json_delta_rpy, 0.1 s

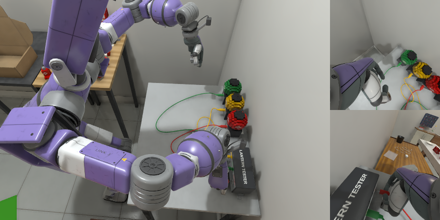R 616 -181 29, 28 13 -95, -12 -98 -17, 1, tips 16 34 106, 19 56 108, 7 45 62, -10 43 55. L 510 251 202, 9 -73 -68, -30 -67 68, 9, tips 17 -30 106, 17 -65 108, 6 -43 74, -10 -40 66. Base. Camera 430 -422 823, -6 58 -81, 100 8 -2

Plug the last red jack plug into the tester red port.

{"right": {"position": {"x": 0.9, "y": 0.2, "z": 0.0}, "grip": 0.00}}
